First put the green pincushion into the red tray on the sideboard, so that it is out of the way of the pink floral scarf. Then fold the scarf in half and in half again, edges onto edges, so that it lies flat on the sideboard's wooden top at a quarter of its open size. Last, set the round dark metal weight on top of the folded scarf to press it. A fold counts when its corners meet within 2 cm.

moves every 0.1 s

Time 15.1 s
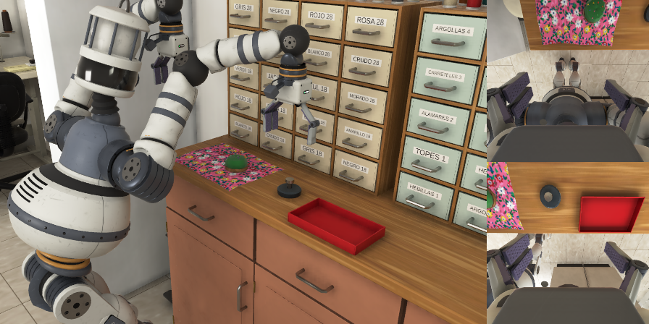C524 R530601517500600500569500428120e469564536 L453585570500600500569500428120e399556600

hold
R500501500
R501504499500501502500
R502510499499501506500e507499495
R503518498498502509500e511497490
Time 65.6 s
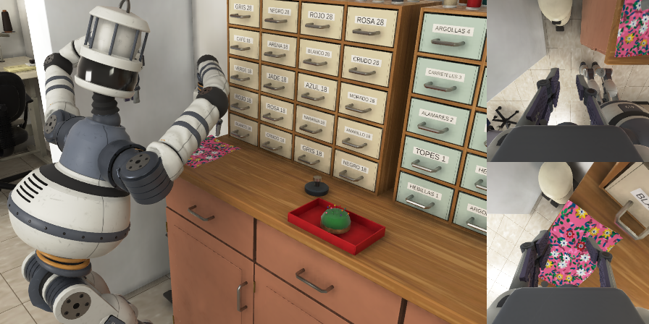C524 R469635625494599516599507489065e480590551 L407609633500600500569500428030e347584632

R496498482495467496506
R497499482495467496500e505500496
R497499482496466495505e506500497
R498499483496467496500e505500498
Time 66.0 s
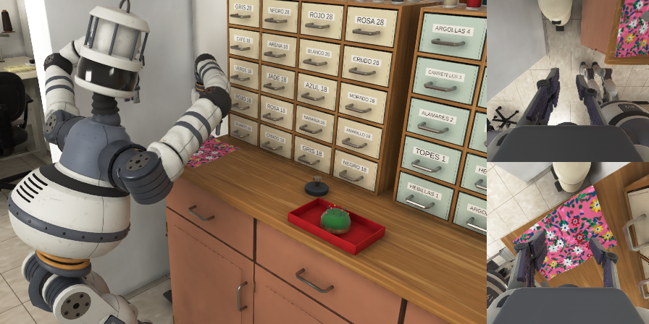C524 R468635619495600508594502533076e482590549 L407609633500600500569500428030e347584632

R497498483496467496505e505498495
R497499483496469496500e504498497
R497498485496472496500e503498496
R499499489497480497500
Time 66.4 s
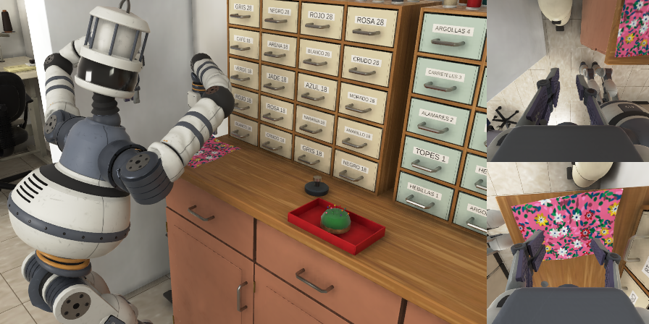C524 R467634613499600502574500567082e484589547 L407609633500600500569500428030e347584632

R499499493498487498500
R500501496498494499500
R500500499499497500500
R500500500
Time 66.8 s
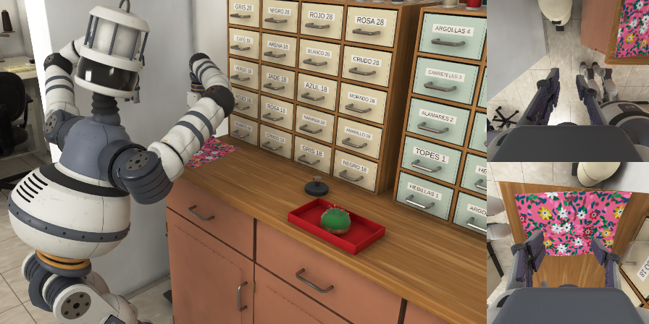C524 R467634611500600500568500574082e485588547 L407609633500600500569500428030e347584632

hold
hold
R500506502
R501513503500499500500
R501522504500498500500
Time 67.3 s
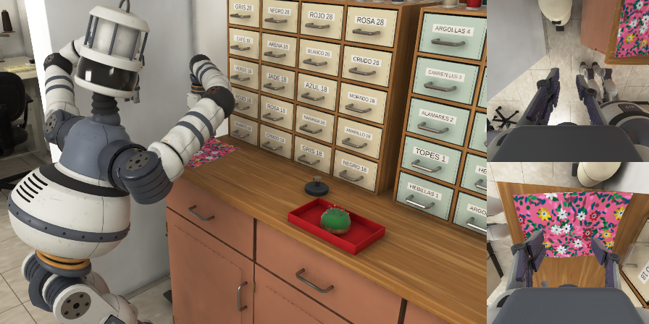C524 R467636612500600500568500574082e485589547 L407609633500600500569500428030e347584632

R502527504500497500500
R501525503
R500520501
R500510500
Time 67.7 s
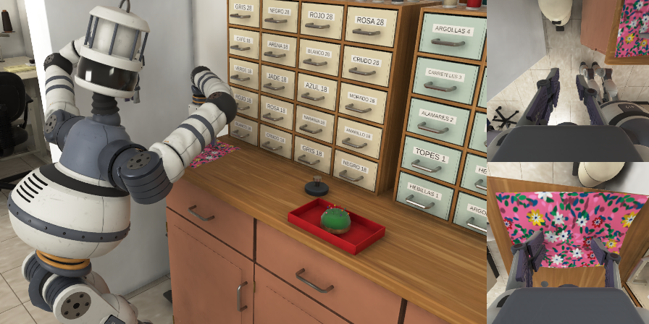C524 R467645613500600500566500575082e486593548 L407609633500600500569500428030e347584632

hold
hold
hold
R500501500
R500502500
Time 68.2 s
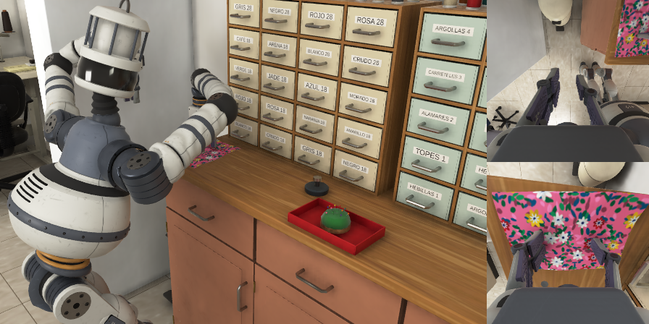C524 R467647613500600500566500575082e487594548 L407609633500600500569500428030e347584632

R500504500
R500504500
R500504500
R500503500
R500504500
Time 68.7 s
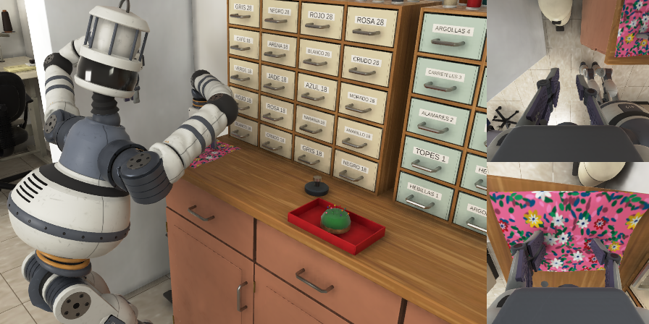C524 R467648613500600500566500575082e487594548 L407609633500600500569500428030e347584632

hold
hold
R502503498500501499500
R504503494500503499500
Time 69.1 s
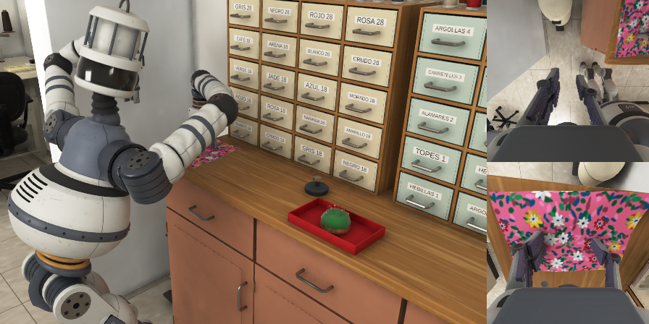C524 R468648612500600500566500575082e487594548 L407609633500600500569500428030e347584632

R507503490500504500500
R509503489500504500500
R509503488500504500500
R509503489500504499500
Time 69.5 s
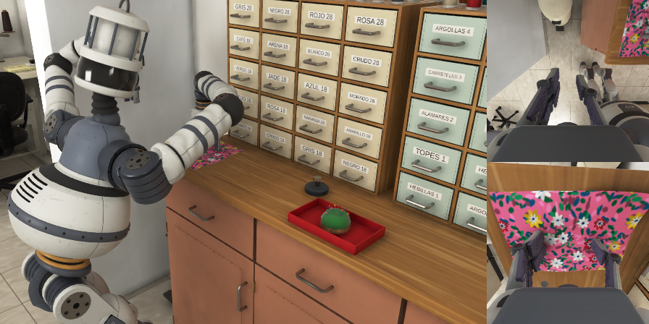C524 R470648608500600500571500571082e491593545 L407609633500600500569500428030e347584632

R507502490500503500490
R504502494499502500490
R502501498499501499490
hold
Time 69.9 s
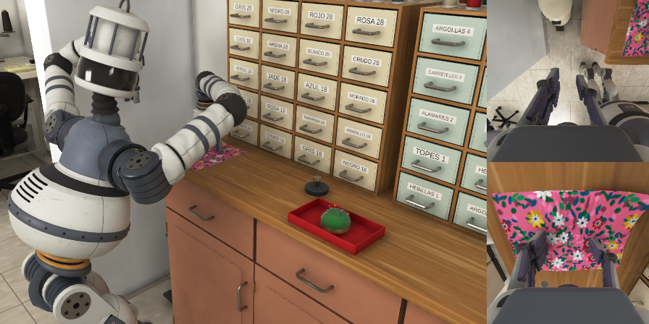C524 R472647607500600500572500569075e493592542 L407609633500600500569500428030e347584632

R500503500500500500490
R501503500500500500490
R500502500500500500490
R500502500500500500490
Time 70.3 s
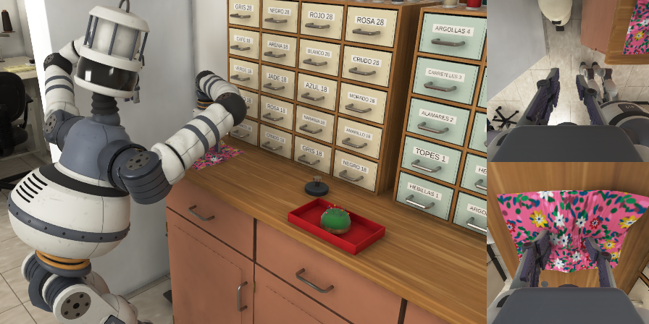C524 R472647607500600500572500569063e493592542 L407609633500600500569500428030e347584632

R500503500500500500490
R500503500500500500490
R500503500500500500490
R500504500500500500490
